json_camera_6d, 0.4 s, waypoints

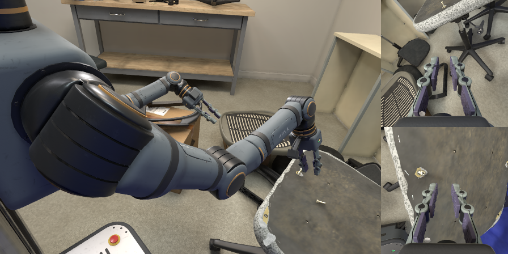R 391 132 735, 37 82 44, 65 11 -75, 25. L 99 -41 928, 76 65 -6, -63 70 -33, 20. Camera 1166, 5 -82 -57
{"right": {"position": [0.391, 0.132, 0.735], "rotation": [0.663, -0.568, 0.488, 0.649, 0.111, -0.752], "gripper": 0.025}, "left": {"position": [0.099, -0.041, 0.928], "rotation": [0.174, -0.282, -0.943, -0.631, 0.704, -0.327], "gripper": 0.020}}

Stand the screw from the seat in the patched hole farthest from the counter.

{"right": {"position": [0.399, 0.155, 0.712], "rotation": [-0.021, -0.395, 0.919, 0.868, -0.463, -0.180], "gripper": 0.025}, "left": {"position": [0.099, -0.040, 0.928], "rotation": [0.178, -0.281, -0.943, -0.625, 0.708, -0.329], "gripper": 0.020}}
